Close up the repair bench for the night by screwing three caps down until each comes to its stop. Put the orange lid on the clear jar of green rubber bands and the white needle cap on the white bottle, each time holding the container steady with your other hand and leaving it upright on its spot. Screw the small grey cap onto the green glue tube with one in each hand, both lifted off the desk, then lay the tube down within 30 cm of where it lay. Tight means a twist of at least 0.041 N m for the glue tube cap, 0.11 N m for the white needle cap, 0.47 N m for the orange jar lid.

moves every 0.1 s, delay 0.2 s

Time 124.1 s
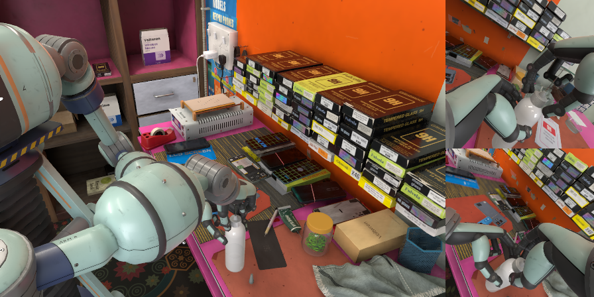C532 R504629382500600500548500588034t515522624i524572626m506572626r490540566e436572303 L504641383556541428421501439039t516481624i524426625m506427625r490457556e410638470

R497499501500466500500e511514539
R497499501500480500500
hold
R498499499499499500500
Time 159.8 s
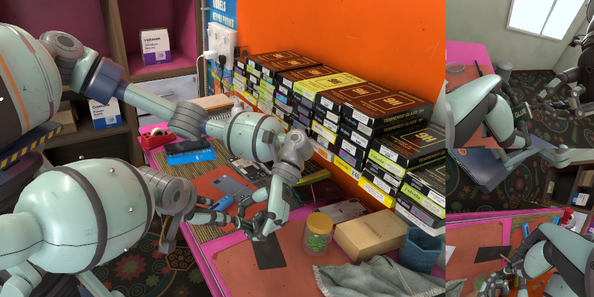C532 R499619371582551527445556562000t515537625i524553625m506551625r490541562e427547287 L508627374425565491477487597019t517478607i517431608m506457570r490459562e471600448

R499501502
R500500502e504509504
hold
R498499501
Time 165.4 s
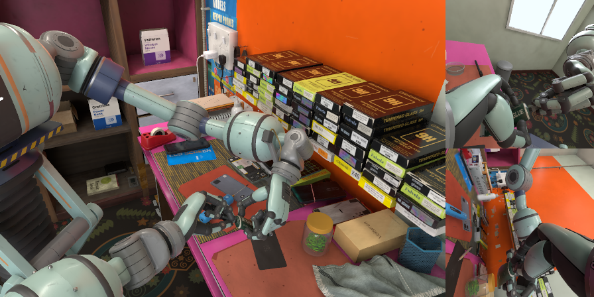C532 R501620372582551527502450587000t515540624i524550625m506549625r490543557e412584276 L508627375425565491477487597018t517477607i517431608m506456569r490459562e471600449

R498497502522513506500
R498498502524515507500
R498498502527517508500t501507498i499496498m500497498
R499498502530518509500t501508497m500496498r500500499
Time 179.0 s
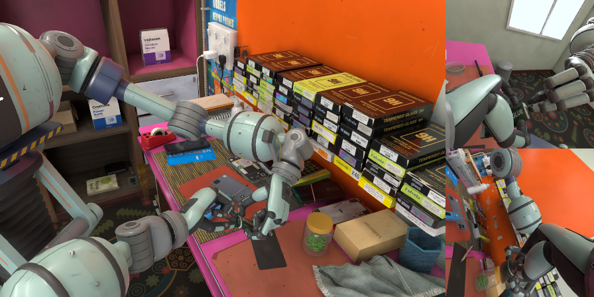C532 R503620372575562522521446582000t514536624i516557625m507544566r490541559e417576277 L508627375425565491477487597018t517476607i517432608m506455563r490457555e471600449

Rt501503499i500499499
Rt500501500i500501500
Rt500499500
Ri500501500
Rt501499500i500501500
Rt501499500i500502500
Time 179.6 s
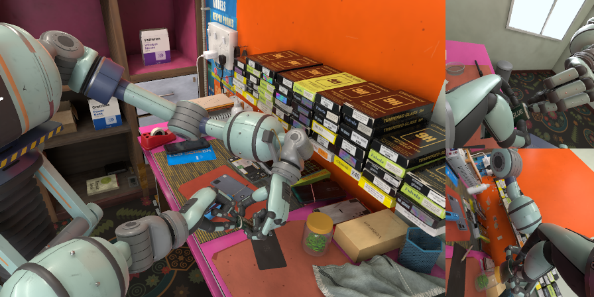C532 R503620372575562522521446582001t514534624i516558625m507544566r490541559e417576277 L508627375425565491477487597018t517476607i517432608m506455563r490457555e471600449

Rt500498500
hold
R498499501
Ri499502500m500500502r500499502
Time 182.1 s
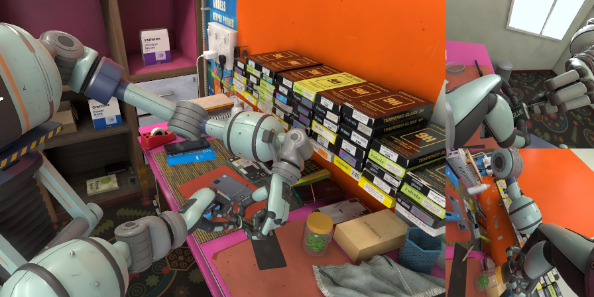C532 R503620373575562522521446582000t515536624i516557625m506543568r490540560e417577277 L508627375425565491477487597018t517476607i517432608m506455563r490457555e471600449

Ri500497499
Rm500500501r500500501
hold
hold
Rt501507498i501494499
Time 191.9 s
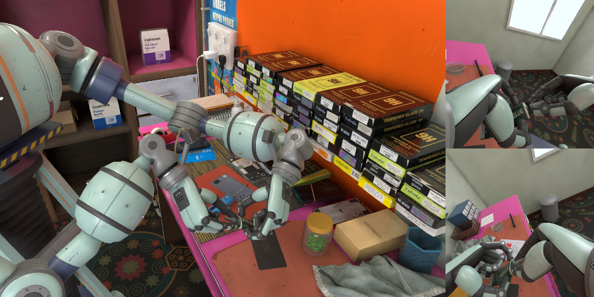C532 R503622373575562522502531405000t516536624i517556625m506546563r489543556e415621334 L508627375425565491477487596018t518476607i517432608m506455563r490457555e471600449

R499499501509507503500e500500515
R498499501510508503500
R498499501510508503500
R498499501510508502500
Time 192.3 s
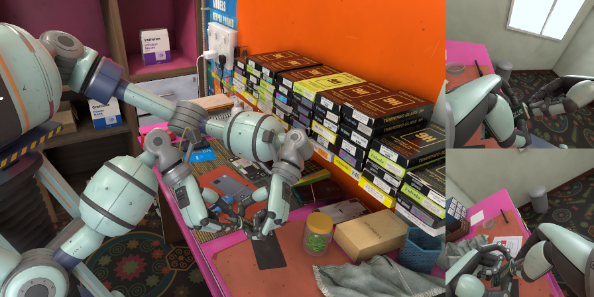C532 R503622373575563522490543410000t516536624i517556625m506546563r489543556e415622340 L508627375425565491477487597018t517476607i517432608m506455563r490457555e471600449

R499499500509508502500
R499499500508508502500e502497514
R499499501508507502500
R498499501507506502500
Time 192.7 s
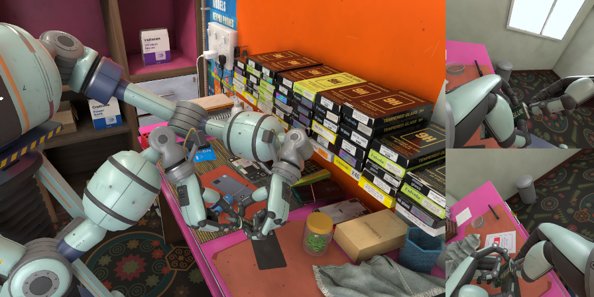C532 R503622373575562522479554419000t516536624i517556625m506546563r489543556e414622346 L508627375425565491477487597018t517476607i517432608m506455563r490457555e471600449

R498499500506505502500
hold
R499499500501501500500
hold
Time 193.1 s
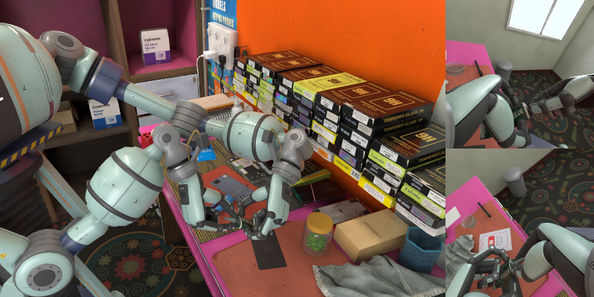C532 R503622373575563522472560425000t516536624i517556625m506546563r489543556e414621349 L508627375425565491477487597018t517476607i517432608m506455563r490457555e471600449

hold
L498499501497497499500
L498499501494495498500
L497499502493494498500
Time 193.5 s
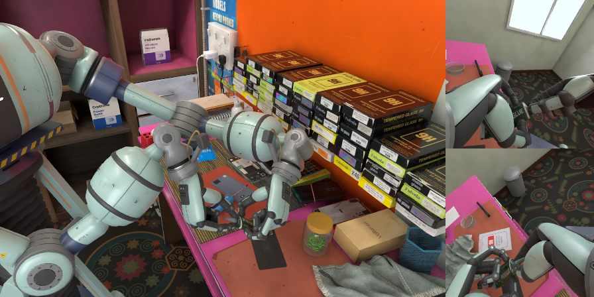C532 R503622373575562522472560425000t516536624i517556625m506546563r489543556e414621349 L508627375425566489476488596018t517476607i517432608m506455563r490457555e470601450

L498499502492494498500
L498499502492494498500
L498499502493494498500t498494497
L498499501
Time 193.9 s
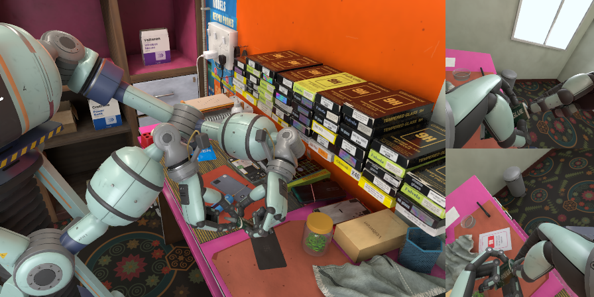C532 R503622373575562522472560425000t516536624i517556625m506546563r489543556e414621349 L508627375429566476468500595018t517476607i517432608m506455563r490457555e467606455

hold
hold
hold
hold
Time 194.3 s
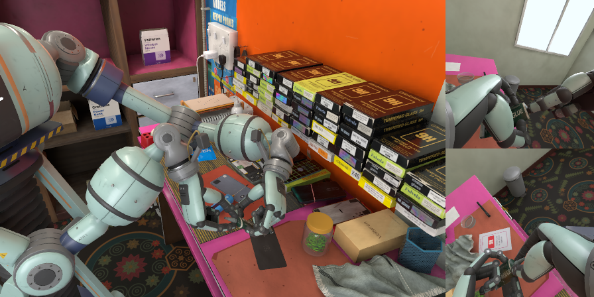C532 R503622373575562522472560425000t516536624i517556625m506546563r489543556e414621349 L508627374430566471465503594017t516476607i517431608m506455563r490457555e465608456

L498499501495496498500
L498499501491492497500
L498499502489491497500
L498499502489491497500
L498499501489491497500
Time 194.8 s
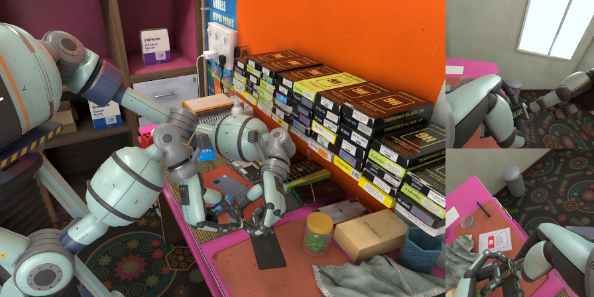C532 R503622373575562522472560425000t516536624i517556625m506546563r489543556e414621349 L508627374434565461458512590017t516476607i517431608m506455563r490457555e461612460

L498500500489491497500
L498500501489491497500
L497500501490491497500
L498499501494494498500
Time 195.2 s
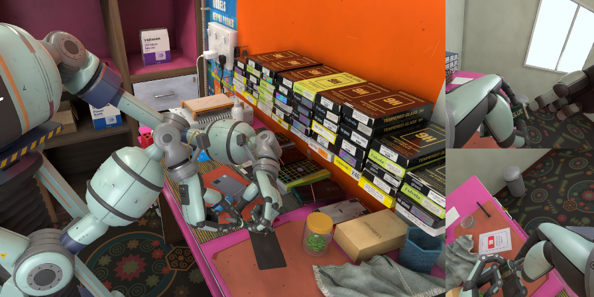C532 R503622373575562522472560425000t516536624i517556625m506546563r489543556e414621349 L508627374443560444448527581017t516476607i517431608m506455563r490457555e453619464

hold
L499499500499500500500
Lt501494498
hold
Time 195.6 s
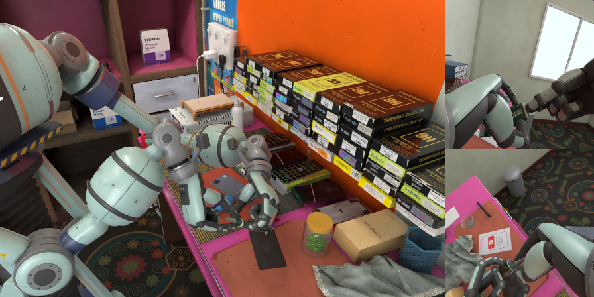C532 R503622373575562522472560425000t515536624i517556625m506546563r489543556e414621349 L508627374449557436444534575017t516476606i517431608m506455563r490457555e450622465

hold
L498499501497497499500
Rt505516494 L498499501494495498500
R498499501 L497499501493494498500
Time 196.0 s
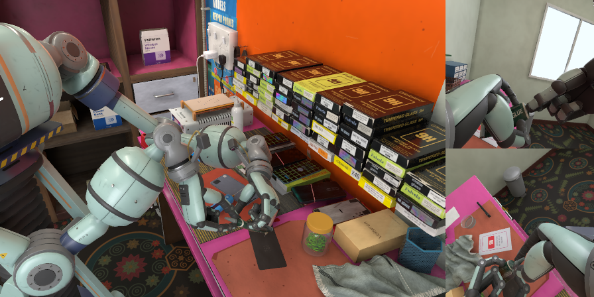C532 R503622373575562522472560425000t515536624i517556625m506546563r489543556e414621349 L508627374449556435444535575017t516476607i517431608m506455563r490457555e449622465

L498499501493494498500
L498499501493494498500
L498499500493494498500
L498499500
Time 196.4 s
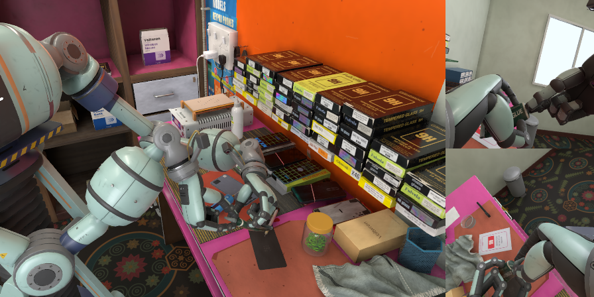C532 R503622373575562522472560425000t516536624i517556625m506546563r489543556e414621349 L508627374456551426439544566017t516476607i517431608m506455563r490457555e443627465

hold
hold
hold
R499499500502501501500t505520493i502481492
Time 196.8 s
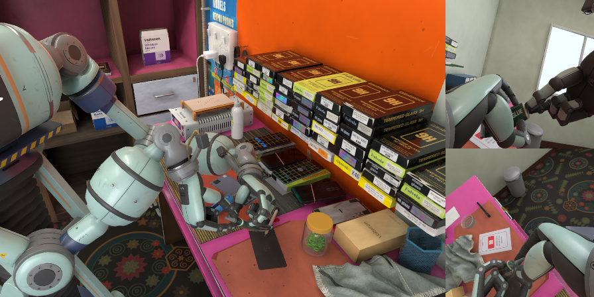C532 R503622373575562522472560425000t516536624i517556625m506546563r489543556e414621349 L508627373460548422437548561017t516476606i517431608m506455563r490457555e441628465

R499499500504503501500t506520492i503480491
R499499500504504501500t506521492
R498499501504504501500
R498499501504503501500e502496508
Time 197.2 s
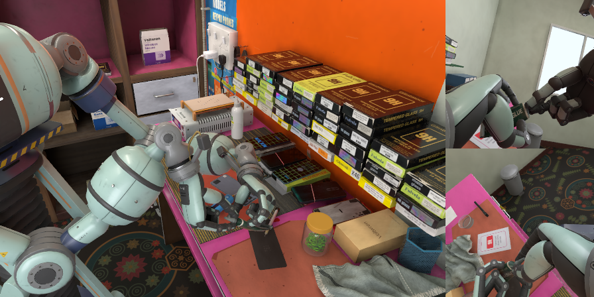C532 R503622373575562522468563429000t515536624i516556625m506545563r489543556e414621351 L508627373460548422437548561017t516476606i517431608m506455563r490457555e441628465

R499500500504503501500
hold
R499499500501501500500 L499499501499499500500
hold
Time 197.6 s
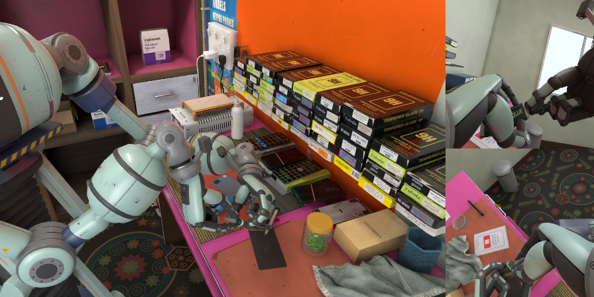C532 R503622373575562522465566433000t516536624i516556625m506545563r489543556e413621353 L508627374460548422437548561017t516476606i517431608m506455563r490457555e441628465

hold
R498499501t505516494i503485494 L498499500
Rt502505498i501495498
Rt500499500i500501500
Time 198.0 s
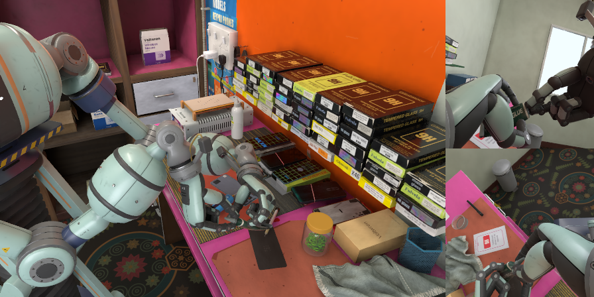C532 R503622373575562522465566433000t516536624i516556625m506545563r489543556e413621353 L508627374460547421437548561017t517476606i517431608m506455563r490457555e440628465

hold
Rt500499500
Ri499500500
Rt500497500i499502500
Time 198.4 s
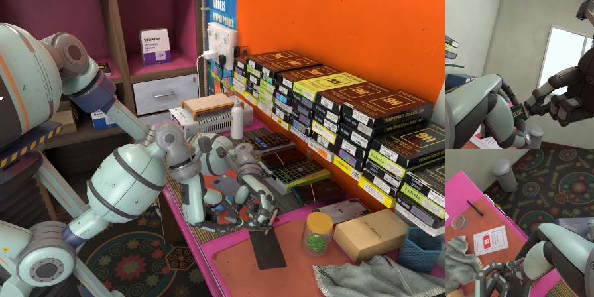C532 R503622373575562522465566434003t515534624i516558626m506545563r489543556e413621353 L508627373460547421437548561017t517476607i517431608m506455563r490457555e440628465

Rt500493500i499508499m500499503r500499503
Ri499509499r500498506
Rt500497500i499506499m500499507r501497507
Ri500502500m500500503r500499506
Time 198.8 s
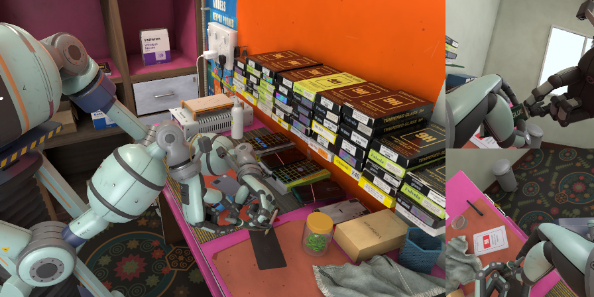C532 R503622373575562522465566434011t515528624i515564625m506545565r490542559e413621353 L508627373460547421437548560017t517476607i517431608m506455563r490457555e440628465

Rm500498505r500499504
Ri500499501m500499504
Rm500499504
Rr500500501
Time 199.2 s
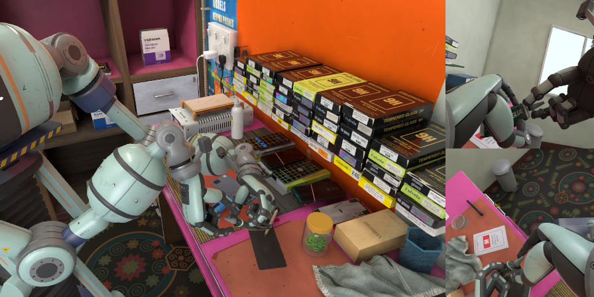C532 R503622373575562522465566434011t515528624i515566625m507543570r490540565e413621353 L508627373460547421436548560017t517476607i517431608m506455563r490457555e440628465

Rm500500502
Rm500501502
Rt500498500i500501499
R497498500498498500500t500495500i500505499
R496497499495496499500t500491500i500508500
R494495499492494497500t500489500i500511500e505500485
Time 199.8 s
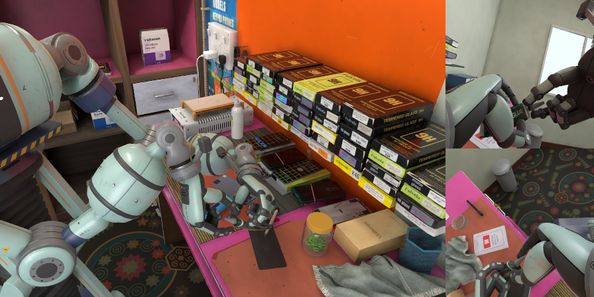C532 R502622373575563522465565433014t515527624i515567625m507544574r490540566e413621353 L508627373460547421436548560017t517476607i517431608m506455563r490457555e440628465

R492493498489491497500t500488500i500511500e505500480 L499499501
R491493498487490497500t500488500i500511500e504500478 L503503502501499500500
R491493498487489496500t500488500i500511500e504499478 L506506503503498500500
R491493498486489496500t500491500i500509500e504499477 L504508503506494501500
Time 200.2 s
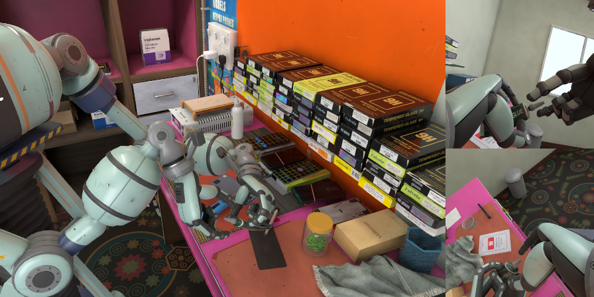C532 R500620372575563522476556420034t515513624i515580625m507544574r490540566e413622347 L509627374461547421436548560017t517476607i517431608m506455563r490457555e440628464

R491493498486488496500e504498476 L500507503509490502500
R491493496486489497500 L497506503511488502500e501495515
R490494493486490497500 L495506503512487502500
R490495488485491498500 L496506502513486502500
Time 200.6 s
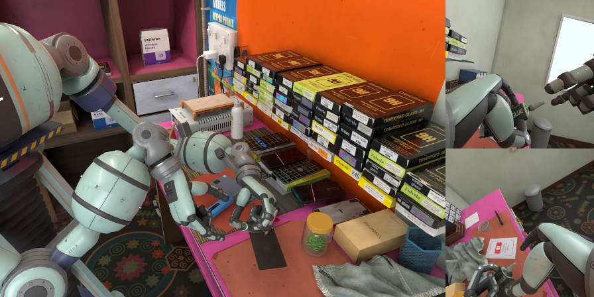C532 R497617371575563521494539408047t515504624i515589625m507544574r490540566e414622337 L510631375469556423428539557017t517476607i517431608m506455563r490457555e439627470

R490497483484491499500 L496507502513486503500
R490497481484492499500e496500474 L496506502513487503500
R489497480484492499500e491503478 L496507501513487503500
R489497481484492499500e488505481 L496506501513486502500
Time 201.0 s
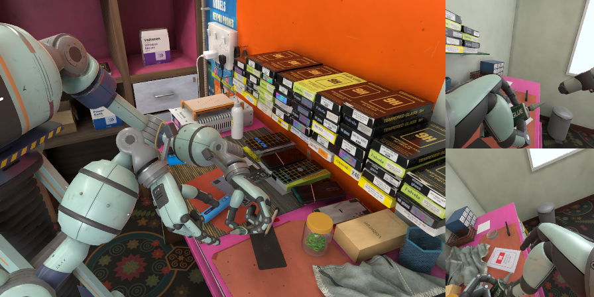C532 R493616364574565517507517402047t515504624i515589625m507544574r490540566e413622326 L510634376481568430416526548017t517476607i517431608m506455563r490457555e438625477

R489498481484492499500e487506481 L497506501513486502500
R489498481484492499500e486506481 L497507501513486502500
R489498481484492499500e484506481 L498507501513486502500
R489497481484492499500e483505481 L497507501513486503500
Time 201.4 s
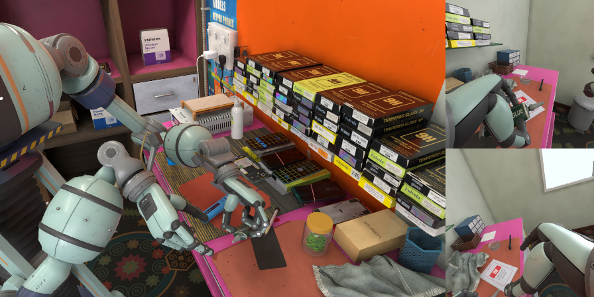C532 R489616356573567510519494402047t515504624i515589625m507544574r490540566e407625318 L509638377491580441407515534017t517476607i517431608m506455563r490457555e436628474

R489497481484492499500e482505480 L497507501513486503500
R489497481484493499500e481504480 L497507502513486502500
R489498481483493499500e480503479 L497507501513487502500
R490498481483492499500e478503478 L498507500513487502500
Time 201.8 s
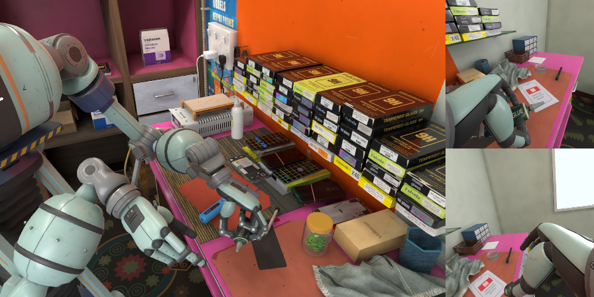C532 R485615347573568503530471409047t515504624i515589625m507544574r490540566e399628310 L509642378498589455401506516017t517476607i517431608m506455563r490457555e436631465

R489498481484492499500e476502478 L498509500513487503500
R489497481484492498500e476500477 L498515501512487502500
R489497482484492498500e479494472 L498523501511489502500
R490499483485492499500 L498531501507493501500
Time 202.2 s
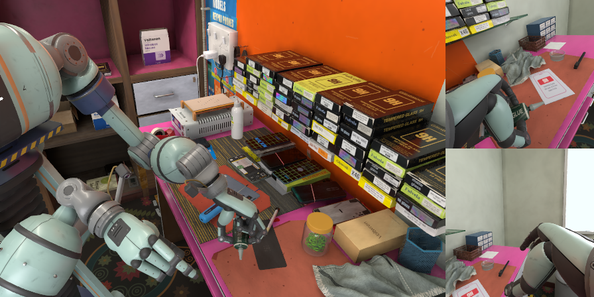C532 R481614338575566495539450423047t515504624i515589625m507544574r490540566e388629301 L509647378502596472400501497017t517476607i517431608m506455563r490457555e438632456

R491498484486493499500 L499531501503497500500
R492498486488494499500 L498528501501499500500
R493498489490495499500 L499522501
R494499493493496500500 L499517501
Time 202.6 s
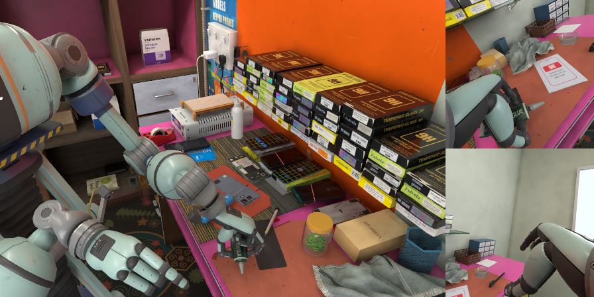C532 R477613331576564490546436439047t515504624i515589625m507544574r490540566e380625289 L509659379502598479400500490017t517476607i517431608m506455563r490457555e434634454

R496499495495498500500 L498512501
L499506500
L499501500
R498500501
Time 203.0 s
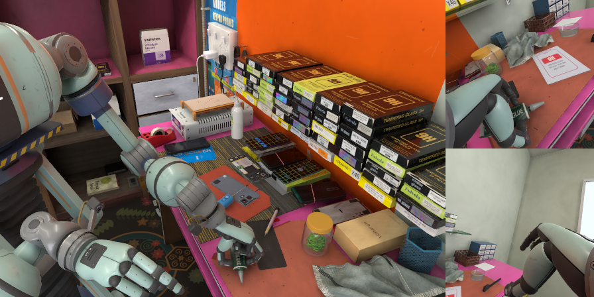C532 R476613328577563488548431446047t515504624i515589625m507544574r490540566e378622284 L508665379502598479400500490017t517476607i517431608m506455563r490457555e432635454

hold
hold
R499499501
hold
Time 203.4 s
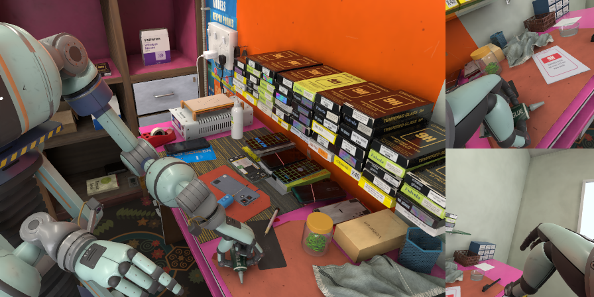C532 R476613328577563488548431446047t515504624i515589625m507544574r490540566e377622284 L508665379502598479400500490017t517476607i517431608m506455563r490457555e432635454

R500499501
hold
hold
hold
hold
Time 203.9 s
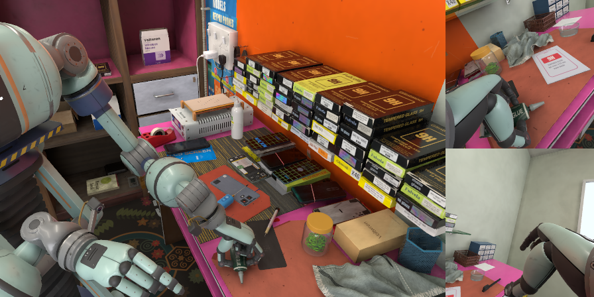C532 R476613328577563488548431446047t515504624i515589625m507544574r490540566e378622284 L509665379502598479400500490017t517476607i517431608m506455563r490457555e432635454

L499500501
hold
hold
hold
L499500500
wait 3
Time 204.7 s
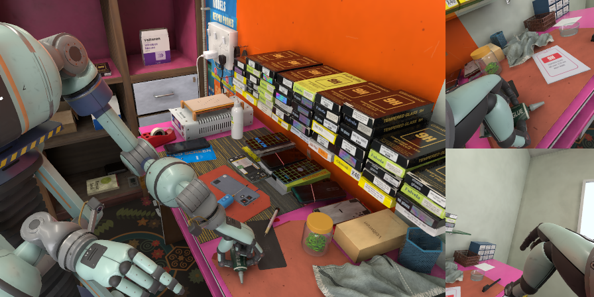C532 R476613328577563488548431446047t515504624i515589625m507544574r490540566e378622284 L509666379502598479400500490017t517476607i517431608m506455563r490457555e432635454

L498500501
hold
hold
L499499500
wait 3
L499500501
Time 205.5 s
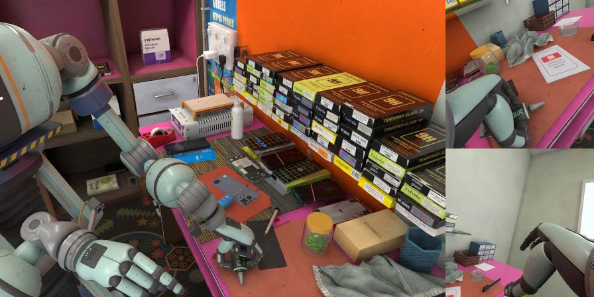C532 R476613328577563488548431446047t515504624i515589625m507544574r490540566e378622284 L508666379502598479400500490017t517476607i517431608m506455563r490457555e432635454

L499501501
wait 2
L499500500t501495499
L499501500
hold
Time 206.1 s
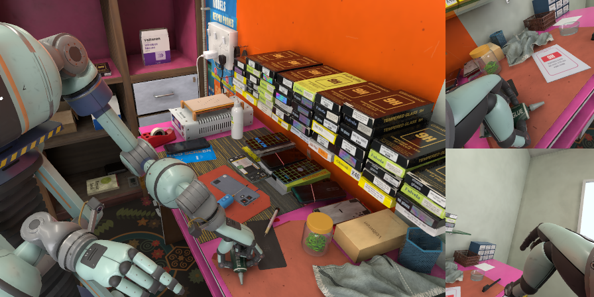C532 R476613328577563488548431446047t515504624i515589625m507544574r490540566e378622284 L509666379502598479400500490017t517476607i517431608m506455563r490457555e432635454

hold
hold
L499501501
hold
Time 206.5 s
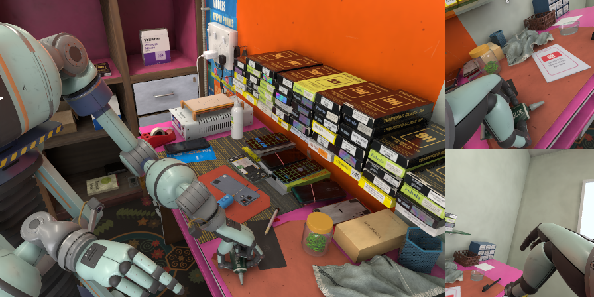C532 R476613328577563488548431446047t515504624i515589625m507544574r490540566e378622284 L509667379502598479400500490018t517476607i517432608m506455563r490457555e432635454

hold
hold
Lt500497499i501504499
Lt499500500i500501500
Lt500501500i500499500
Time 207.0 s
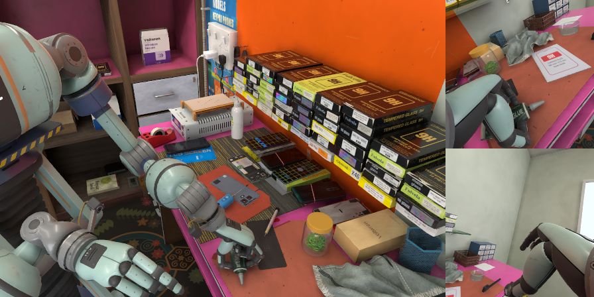C532 R476613328577563488548431446047t515504624i515589625m507544574r490540566e378622284 L509667379503598478400500491018t517477607i517432608m506455563r490457555e432635454

hold
Lt500502500i500499500
Li500499500
L498500500t498506501i499494500m500500501r500500501
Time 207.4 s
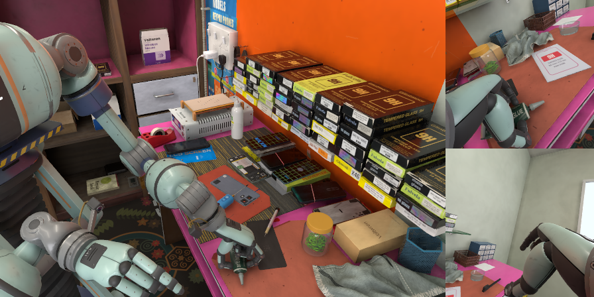C532 R476613328577563488548431446047t515504624i515589625m507544574r490540566e378622284 L509667379502598479400500491019t517478607i517431608m506455563r490457555e432635454

Lt498508500i499490499m500501505r500502505
Lt499506500m500500506r500501505
Lt500501499i500497500m500500506r500501505
Lm500500506r500501505
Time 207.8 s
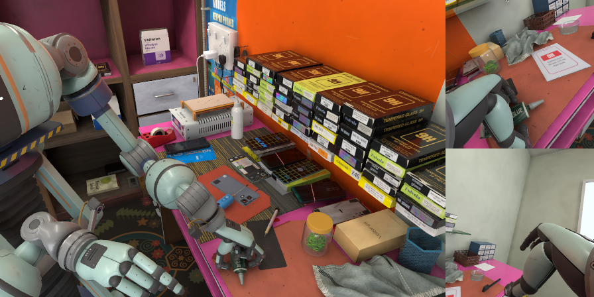C532 R476613328577563488548431446047t515504624i515589625m507544574r490540566e378622284 L508667379502598479400500490030t516485607i516422607m506456567r490458559e432635454

Lm500501505r500501505
Lr500501504
Lm500500502
hold
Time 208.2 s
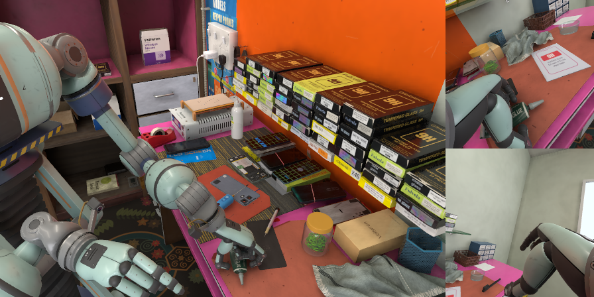C532 R476613328577563488548431446047t515504624i515589625m507544574r490540566e378622284 L508667379502598479400500490029t516484607i516422608m506457573r490459565e432635454

hold
L499494500
L499486500
L498476502
L497468505498499500500
L494462512496497499500
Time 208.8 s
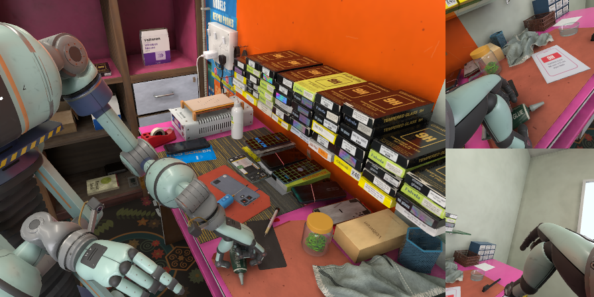C532 R476613328577563488548431446047t515504624i515589625m507544574r490540566e378622284 L508664379502598478400500490029t516484607i516422608m506456574r490460566e433634454

L489460522493494498500
L484460529490492498500
L482460532488491498500e491501520
L483460532488491498500
